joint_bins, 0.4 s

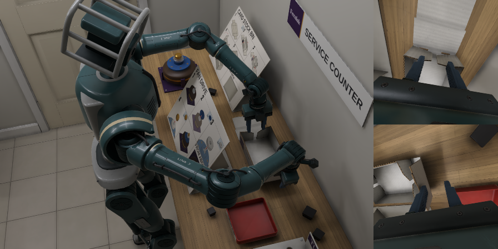R joints 91 47 -107 78 -75 68 -153, 533 -274 961, 1 20 -98, 0 -98 -20, 38. L joints 93 4 -119 63 -72 63 -36, 535 5 933, 1 -7 -100, 100 0 1, 49. Torso joints 474. Base. Camera 103 -1014 2153, 10 67 -74, 98 -20 -5

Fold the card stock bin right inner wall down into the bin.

126 116 135 134 131 124 144 161 128 128 128 128 128 128 128 119 128 128 128 128
